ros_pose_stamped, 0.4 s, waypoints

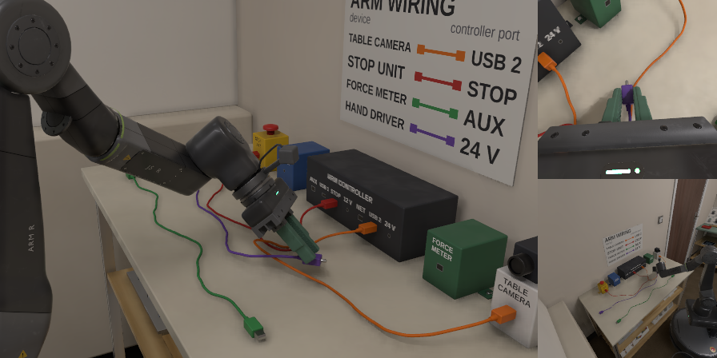R 486 -253 53, 9 -67 -74, -99 -13 0, 17. Base. Camera -271 -520 473, 86 38 -35, 41 -91 0
pose: {position: {x: 0.4855, y: -0.2527, z: 0.0527}, orientation: {x: 0.703, y: -0.614, z: 0.271, w: 0.237}}
gripper: {position: 0.0167}
base: {forward: 0.0000, left: 0.0000, turn_left: 0.000}

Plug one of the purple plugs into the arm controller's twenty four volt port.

pose: {position: {x: 0.5403, y: -0.2896, z: 0.0557}, orientation: {x: 0.830, y: -0.427, z: 0.320, w: 0.163}}
gripper: {position: 0.0000}
base: {forward: -0.0001, left: 0.0001, turn_left: 0.000}
